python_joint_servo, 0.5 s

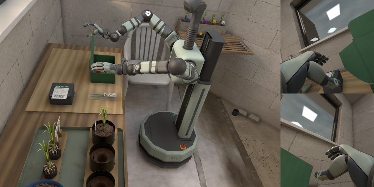R joints 126 28 37 89 5 61 -10, 733 -218 209, 93 14 -33, 35 -53 77, 56, tips 13 5 104, 17 74 106, 3 73 105, -10 74 102. L joints 143 42 29 117 5 52 -17, 627 215 173, 78 -28 -56, -62 -38 -68, 67, tips 13 1 105, 18 -80 106, 3 -79 105, -10 -80 102. Torso joints 546. Base. Camera 555 1327 903, -14 -77 -62, -99 7 13
right.servo_j([2.191, 0.496, 0.650, 1.551, 0.087, 1.072, -0.166])
right.gripper.move(0.056)
right.move_thumb(0.013, 0.005, 0.104)
right.move_index(0.017, 0.074, 0.106)
right.move_middle(0.003, 0.073, 0.105)
right.move_ring(-0.010, 0.074, 0.102)
left.servo_j([2.496, 0.741, 0.500, 2.041, 0.093, 0.911, -0.296])
left.gripper.move(0.067)
left.move_thumb(0.013, 0.001, 0.105)
left.move_index(0.018, -0.080, 0.106)
left.move_middle(0.003, -0.079, 0.105)
left.move_ring(-0.010, -0.080, 0.102)
torso.move(0.546)
base.move(0.000, 0.000, 0.000)

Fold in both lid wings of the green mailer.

right.servo_j([2.193, 0.497, 0.650, 1.555, 0.087, 1.074, -0.167])
right.move_middle(0.003, 0.073, 0.106)
left.servo_j([2.199, 0.558, 0.657, 1.611, 0.067, 1.081, -0.225])
left.move_index(0.018, -0.080, 0.105)
left.move_middle(0.004, -0.080, 0.105)
